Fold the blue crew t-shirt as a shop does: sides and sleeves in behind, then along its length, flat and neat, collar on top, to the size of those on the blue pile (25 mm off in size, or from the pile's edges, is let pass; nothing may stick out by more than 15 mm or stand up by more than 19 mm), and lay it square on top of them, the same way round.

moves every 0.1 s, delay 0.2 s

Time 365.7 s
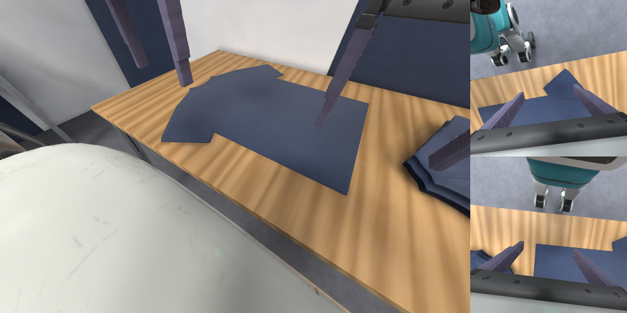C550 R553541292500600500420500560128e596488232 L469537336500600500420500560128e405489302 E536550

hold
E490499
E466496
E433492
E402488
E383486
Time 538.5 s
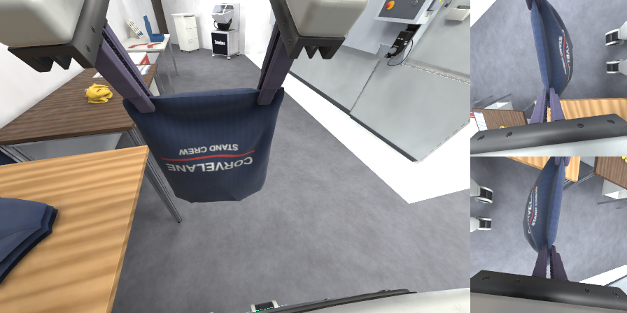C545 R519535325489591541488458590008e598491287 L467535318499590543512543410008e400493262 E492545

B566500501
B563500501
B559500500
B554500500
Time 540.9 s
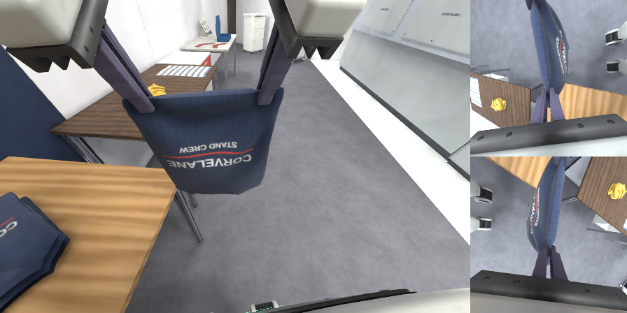C545 R518535325489591541488458590008e598491287 L467535318499590543512542410008e400493262 E492545

L499499499 B502500579
R500499499 B502500580
B502500581
L500500500 B502500581
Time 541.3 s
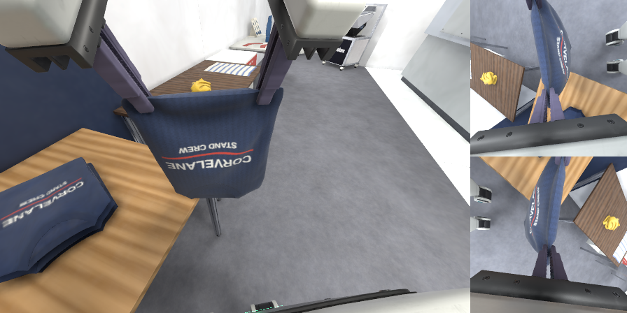C545 R518535325489590541488458590008e598491287 L467535318499590543512542410008e399493262 E492545

B502500580
B502500579
B502500577
B502500574
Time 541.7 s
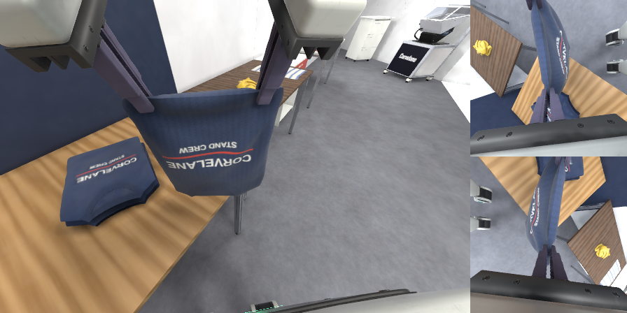C545 R518535325489590541488458590008e598491287 L467535318499590543512542410008e400493262 E492545

B502501571
B502501567
B501500562
R501500500 B501500557
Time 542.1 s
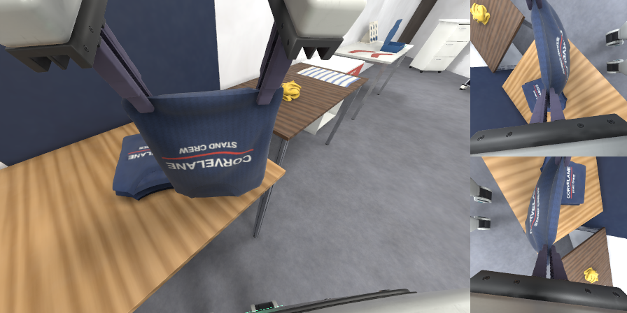C545 R518535325489590541488458590008e598491287 L467535318499590543512542410008e400493262 E492545

B501500552
B501500545
B501500538
L501500500 B501500532
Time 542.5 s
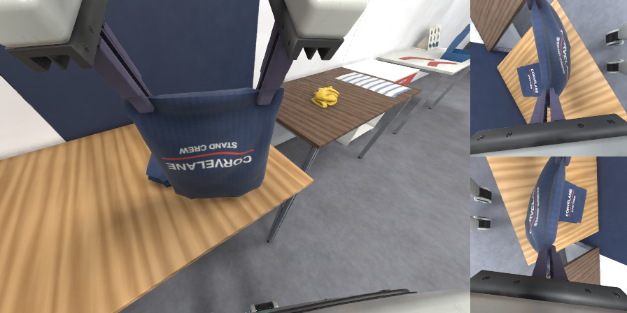C545 R518535325489590541488458590008e598491287 L467535318499590543512542410008e400493262 E492545

B501500525
L501500500 B501500517
R501500500 B500500509
Re501497497
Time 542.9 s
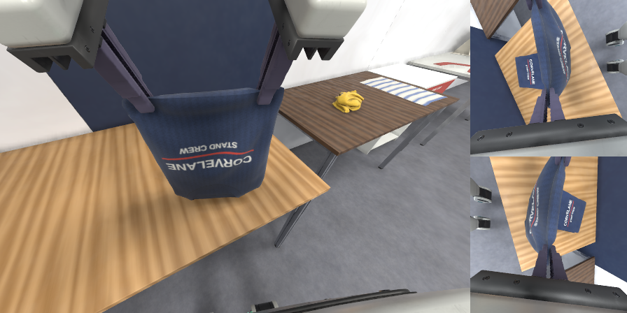C545 R518535325489590541488458590008e598491287 L467535318499590543512542410008e400493262 E492545

L501499500
R501499499500500500500
hold
hold
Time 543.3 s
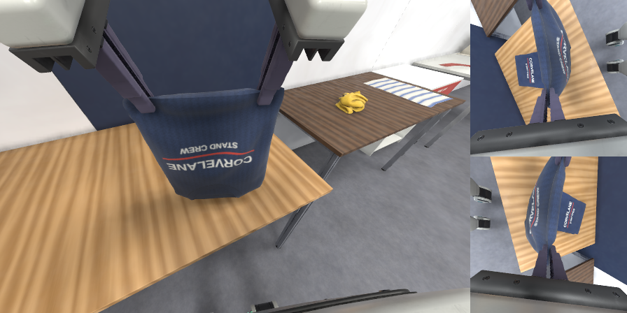C545 R519535325489590541488458590008e598490286 L467535318499590543512542410008e400493262 E492545

hold
hold
hold
hold
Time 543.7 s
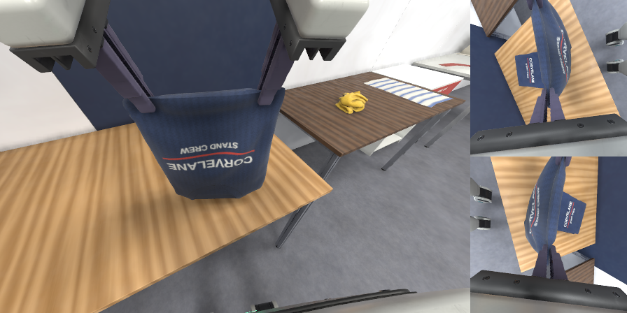C545 R519535325489591541488458590008e599490286 L467535318499590543512542410008e400493262 E492545

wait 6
R497500498500501500500 L497500499500501500500
R493501496500502500500 L494501499500502500500
R490501495500502500500 L490502498499502500500
R489501494499502500500 L488502498499502499500
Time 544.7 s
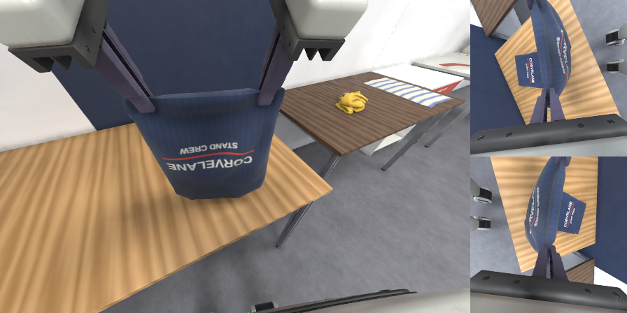C545 R518536325490591541489458590008e597490287 L466535318500590543511542410008e398494262 E492545

R488502493499502500500 L487502498499502499500
R486504493499502500500 L486503499499502500500
R485505494498503500500 L485505499498503500500
R485506496497503500500 L485507500498503500500
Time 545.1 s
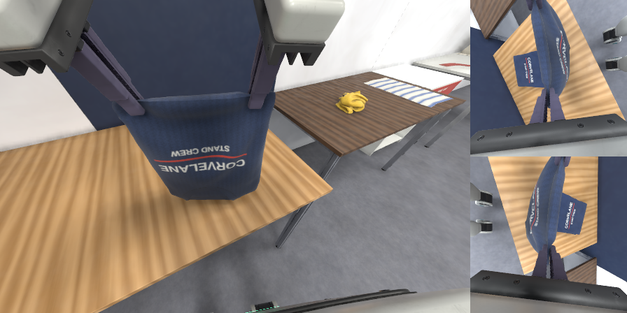C545 R513537322491591541492459591008e591487288 L461536317502591541509541409008e394497259 E492545

R486508497497502500500 L485508501498502500500
R488509498498502500500 L487508502497502500500
R490509500498501500500 L489509503497501500500
R492509502497501500500 L491510504497501500500
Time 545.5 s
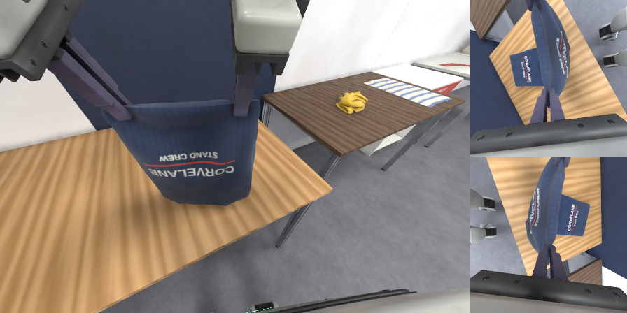C545 R506540320493593537496463593008e585487290 L455540318504592538505538408008e389502258 E492545

R494510504497500500500 L494510504497501500500
R495511505497500500500 L496510505496500500500
R496511506496500500500 L496510506496499500500
R496511507496500500500 L496512507497499500500
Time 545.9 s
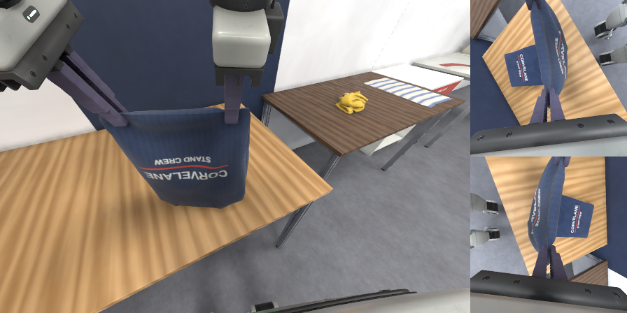C545 R503544321493594533497466594008e581489293 L451544319504594534503533406008e388504259 E492545

R496511507497500500500 L496512507497500500500
R497510506497500500500 L497510506497500500500
R498508505e496502502 L498508505497500500500
R499506504498500500500 L498505504e502498501
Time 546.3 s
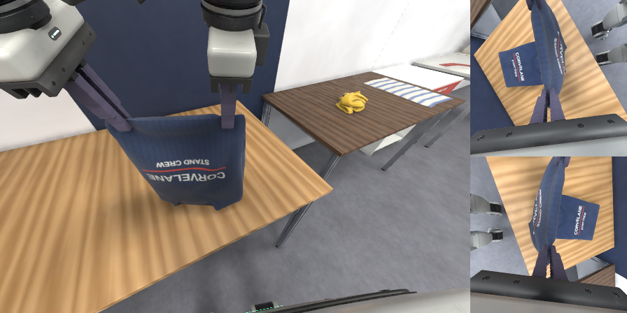C545 R501549324494596528497472596008e579492296 L449549322504596528503528404008e388506261 E492545

L499503502e501498500
R500501500
hold
hold
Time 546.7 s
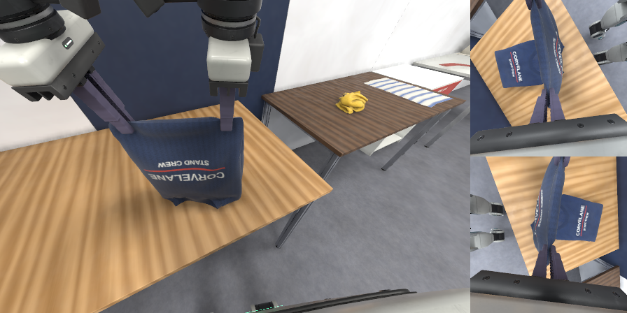C545 R500551326494596526497474597008e579492296 L449552324504596526503526404008e389506262 E492545

hold
hold
hold
L500499500499500500500
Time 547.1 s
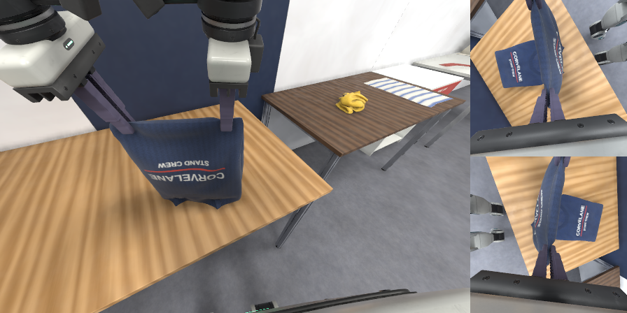C545 R500551326494596526497474597008e579492296 L449551324504596527503526404008e389506261 E492545

hold
hold
hold
hold
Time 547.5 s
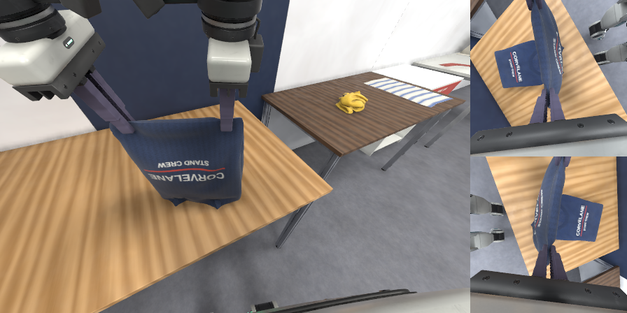C545 R500551326494596526497474597008e579492296 L449551324504596526503526403008e389506262 E492545

B508500500
B523500500
B538500500
B547500500
B550500501
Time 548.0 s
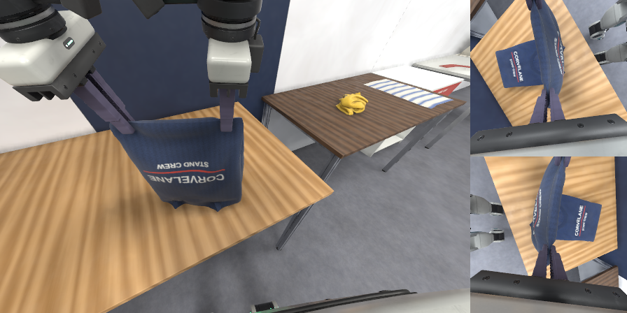C545 R500551326493596526497473596008e578492299 L449551324504596526503526404008e388506265 E492545

L500500499 B545500501
B534500500
B519500500
hold
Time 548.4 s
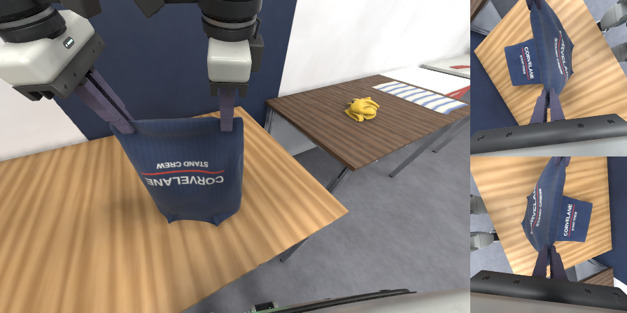C545 R501552326494597525497474597008e579492297 L449552324504597526503525403008e389506263 E492545

hold
hold
hold
hold
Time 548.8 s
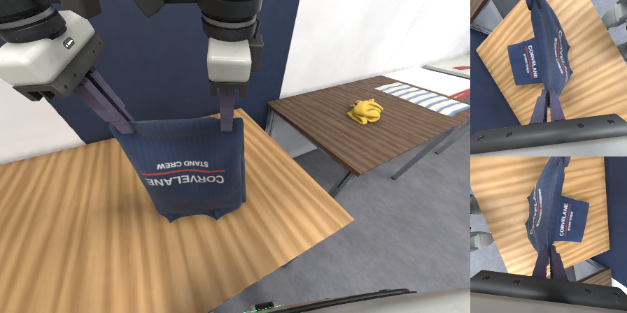C545 R500551326494596526497474597008e579492296 L449551324504597526503526403008e389506262 E492545

hold
hold
hold
hold
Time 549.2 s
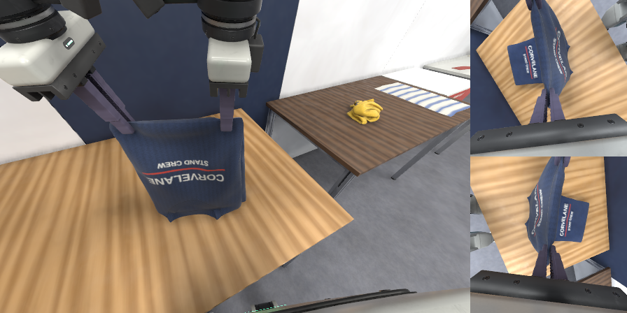C545 R500551326494596526497474597008e579492296 L449551324504597526503526403008e389506262 E492545

hold
hold
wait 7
R500500504 L500500504
R500501509 L500501509
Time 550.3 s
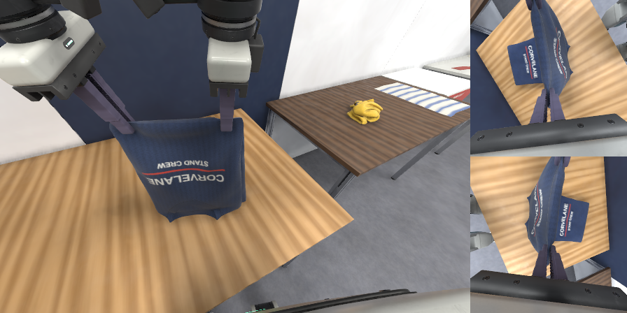C545 R501551326494596526497474597008e579492296 L449551324504597526503526403008e389506262 E492545

R500502512 L500502512
R500502513 L499502513
R499502513 L499502514
R499503514 L500503515
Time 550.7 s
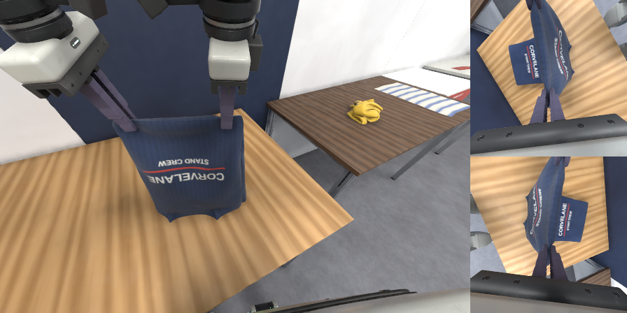C545 R500552330494596525497474597008e578493297 L449552328504597526503526403008e391507264 E492545

R499504516 L500504516
R500504517 L499505517
R500505518 L499505518
R499506519 L499505518501500500500
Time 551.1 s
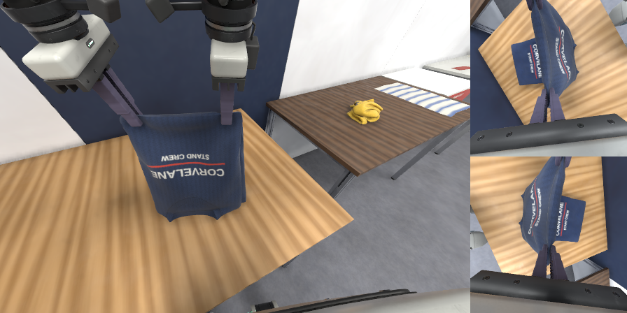C545 R500553336494597525497474597008e576496299 L448553335504597526503525403008e393508268 E492545

R499507519 L499507519
R500508519 L499508519
R500508519 L500508519
R499509519 L500509519
